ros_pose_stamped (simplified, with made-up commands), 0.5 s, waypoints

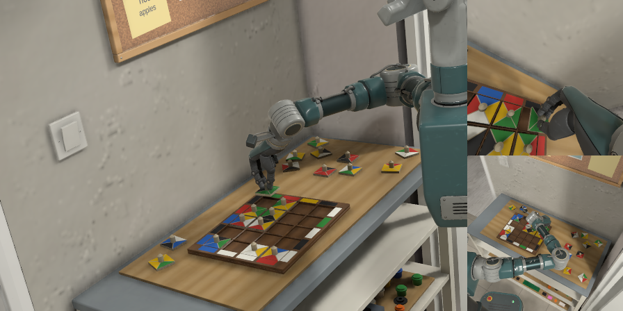R 536 -351 903, 0 1 -100, 80 -61 -1, 5, tips 15 35 124, 24 54 125, 6 56 125, -10 42 58, -22 41 52. Base. Camera 43 1323 1691, 30 -88 -37, -95 -26 -16
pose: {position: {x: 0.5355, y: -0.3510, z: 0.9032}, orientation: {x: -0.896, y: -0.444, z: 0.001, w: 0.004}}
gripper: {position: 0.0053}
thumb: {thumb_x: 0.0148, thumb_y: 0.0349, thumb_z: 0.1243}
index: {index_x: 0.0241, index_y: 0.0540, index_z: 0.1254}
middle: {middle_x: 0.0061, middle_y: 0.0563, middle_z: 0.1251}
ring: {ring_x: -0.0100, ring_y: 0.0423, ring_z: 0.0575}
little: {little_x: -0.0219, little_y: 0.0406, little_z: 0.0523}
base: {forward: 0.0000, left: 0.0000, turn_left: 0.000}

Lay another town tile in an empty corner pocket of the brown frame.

pose: {position: {x: 0.5425, y: -0.3435, z: 0.8876}, orientation: {x: -0.896, y: -0.444, z: 0.000, w: 0.004}}
gripper: {position: 0.0000}
thumb: {thumb_x: 0.0158, thumb_y: 0.0418, thumb_z: 0.1223}
index: {index_x: 0.0229, index_y: 0.0497, index_z: 0.1239}
middle: {middle_x: 0.0060, middle_y: 0.0544, middle_z: 0.1240}
ring: {ring_x: -0.0102, ring_y: 0.0418, ring_z: 0.0581}
little: {little_x: -0.0216, little_y: 0.0406, little_z: 0.0523}
base: {forward: 0.0001, left: 0.0000, turn_left: 0.000}
